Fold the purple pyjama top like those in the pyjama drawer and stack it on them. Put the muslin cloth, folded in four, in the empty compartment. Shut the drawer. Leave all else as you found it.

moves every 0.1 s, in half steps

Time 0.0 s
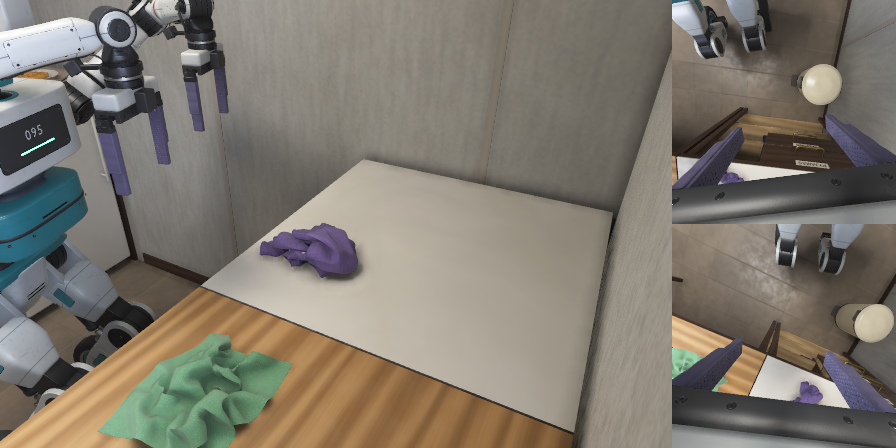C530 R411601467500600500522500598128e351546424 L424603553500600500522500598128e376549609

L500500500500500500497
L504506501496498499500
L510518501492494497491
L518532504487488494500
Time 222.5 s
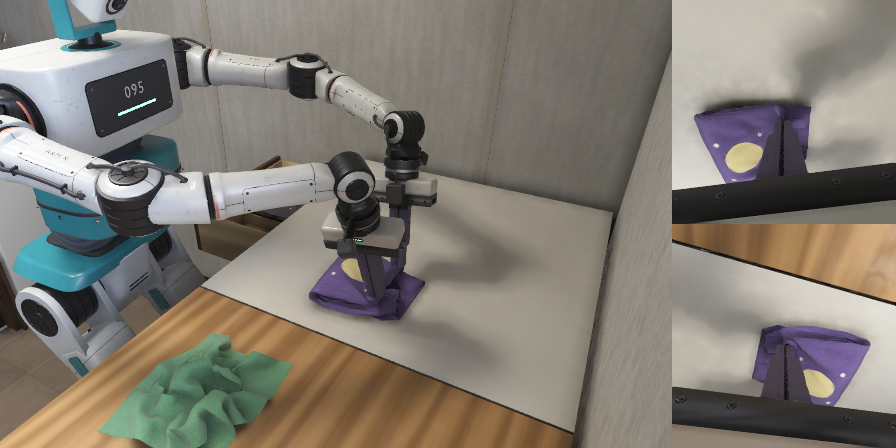C530 R521643433520596520409510539002e434578402 L532644456499596473591489461002e486570532

hold
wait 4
R504500501500500498510 L502502498500500500510
R506498499498500498523 L504502499498500498522
R509498495499500496500 L508502497499500496500
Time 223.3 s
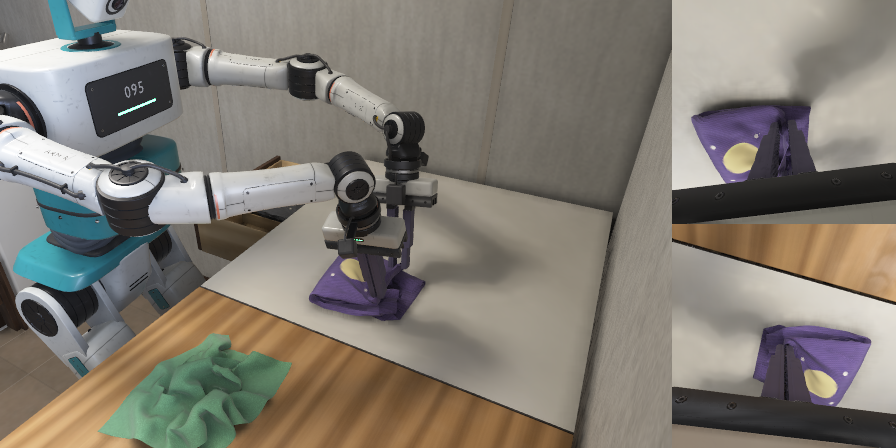C530 R522643433521596520409512539002e434577402 L533644455500596472591488461024e486570532

R511498495497500494536 L513500496499500494523
R513502494 L513498494497500494500
R513502494497502496540 L513496494497500496507
R511500495497502496540 L511498495499500496500
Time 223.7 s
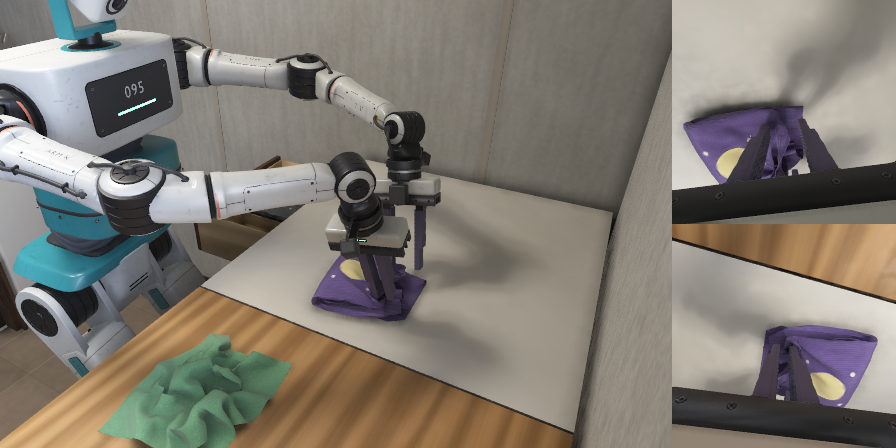C530 R524643432525595518410516539025e435577402 L536643454504595470591484461044e485570532

R507500495499500496530 L507500495
R504500499 L504500499498500498500
hold
hold
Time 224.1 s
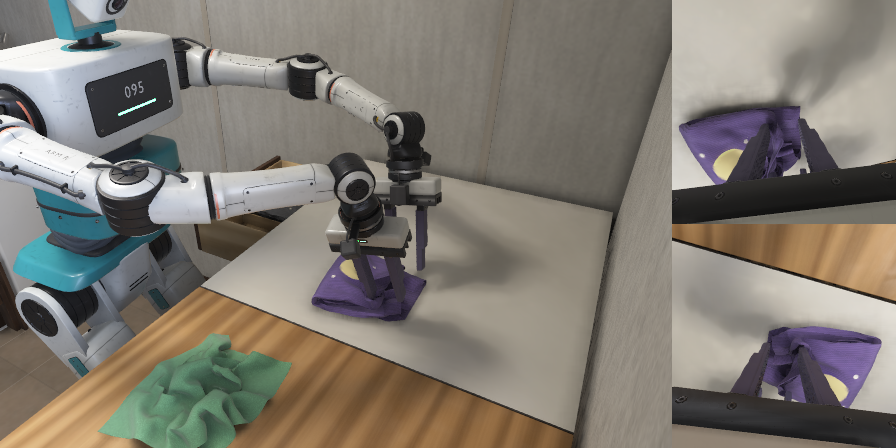C530 R525643431526595518410517539044e434577402 L537644454505595470590483461044e486570532

hold
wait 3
R506500497498500498500 L504500499500500498500
R513498496499500496500 L511502495499500496500
R519500492497500494500 L517502492497500494500
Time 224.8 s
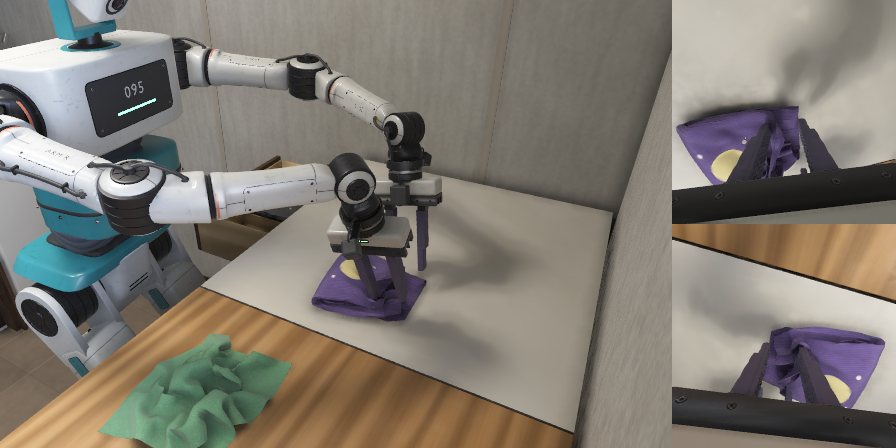C530 R526643431527595517410519539044e435577403 L538644453507595469590481461044e485571532

R524502487495500491500 L524500489497500492500
R528502487495500491500 L526500489497500492500
R528504487497500492500 L524500489497500492500
R528504489497500492500 L521502491495500491500
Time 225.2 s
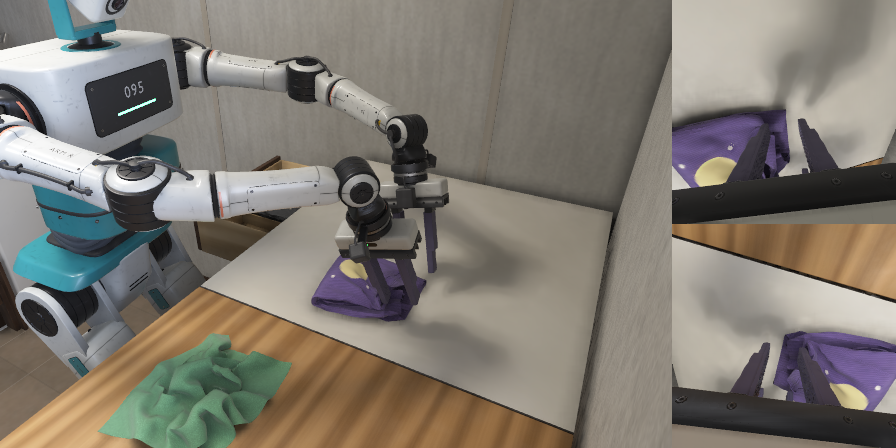C530 R532643428533593514411526538044e436577405 L543644451512594467589475462044e485571529

R524504489497500492500 L519504490495500491500
R521502493497500494500 L517504494497500494500
R515504494497500496500 L511504495499500496500
R509502495 L506502497
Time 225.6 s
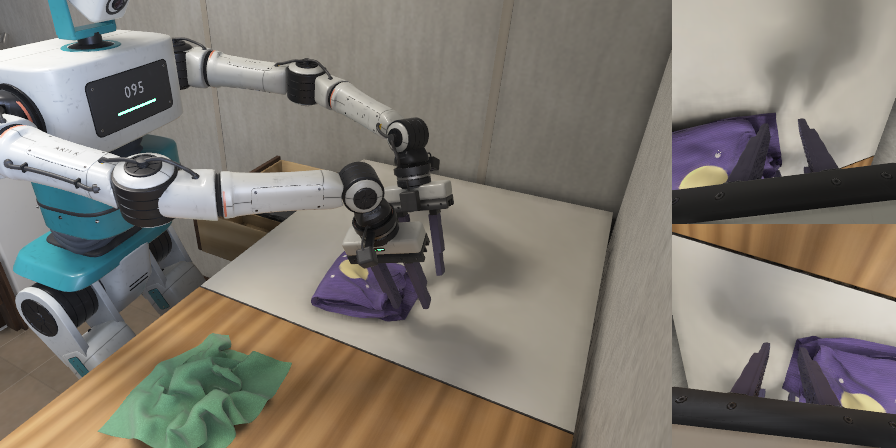C530 R536644427537592512413531538044e437578408 L546645450517592465587470462044e485572529

R502500498
L500500500
hold
hold
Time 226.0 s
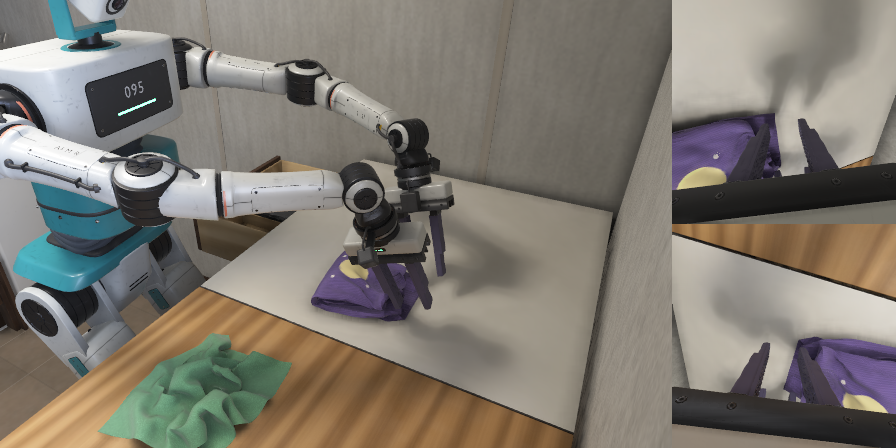C530 R537644426538592512413531538044e437578408 L546645449517592465587469462044e485573528

R500484500 L498484502
R498466500500500500503 L496468501500500500503
R494452503 L494452503
R485448506500500500506 L487448504500500500505
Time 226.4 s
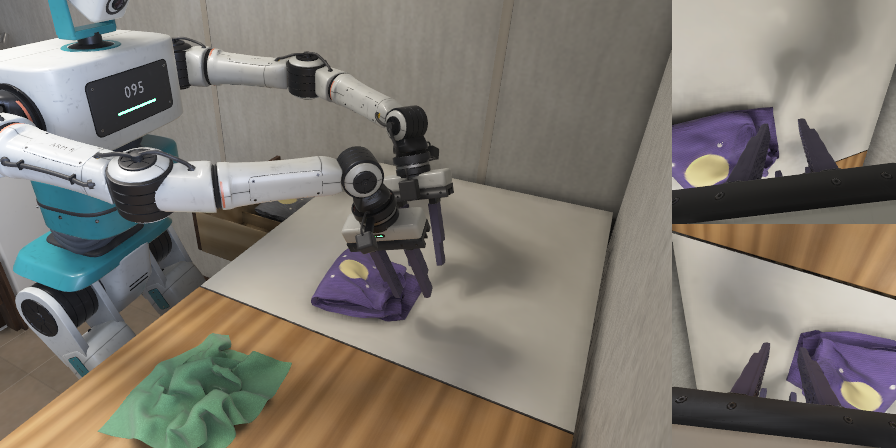C530 R536636427538592512413531538044e436575406 L545637450517592465587469462046e485569531

R472454513 L474450513502500500500
R457462519502500502509 L457460521504500501503e507458543
R442468525 L442468527506498501500e503460553
R430476527502500502500 L431476532506498501500e501466557
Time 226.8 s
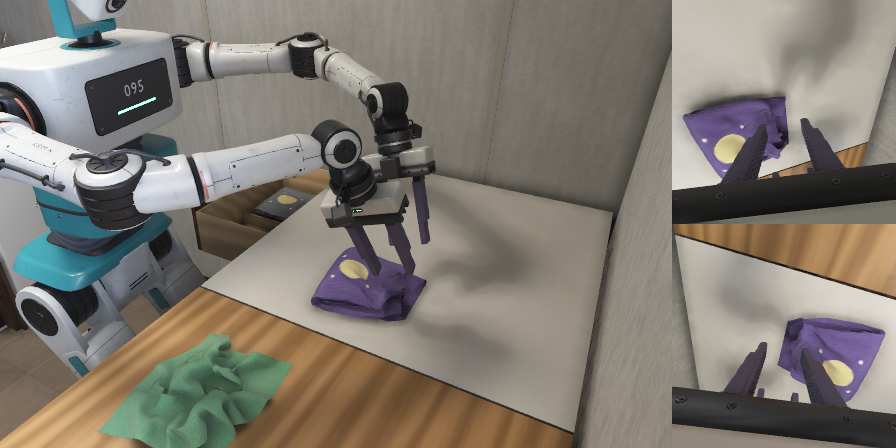C530 R525628431537592512413531538053e432571396 L535629455518593468588470462052e486561540

R428488529 L429488531506500501500
R432494530501500504504 L434494528506500501504
R434500530 L436498528
R434504528501500504500 L436502526504498502500
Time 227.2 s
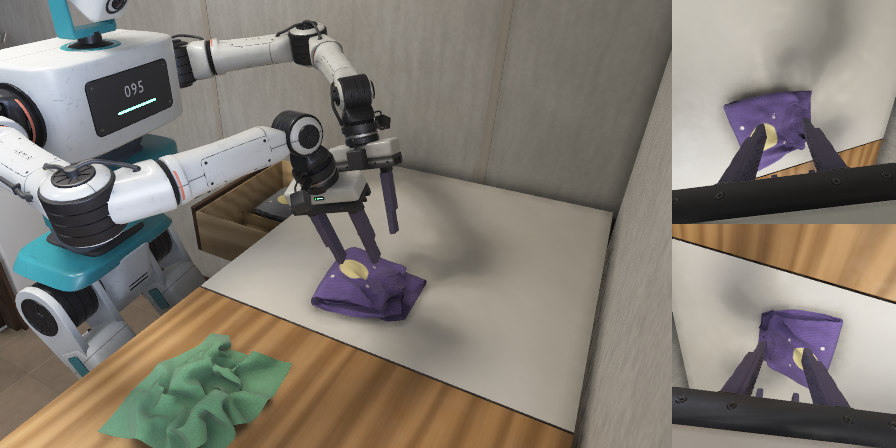C530 R510627437536592512412529538057e426571386 L521628461518594471588471462056e486556551

R436504528503500504500 L434502524503498504500
R438506526503500504503 L434504524505500505503
R447506521501498504500 L447506519
R461506517 L462506513
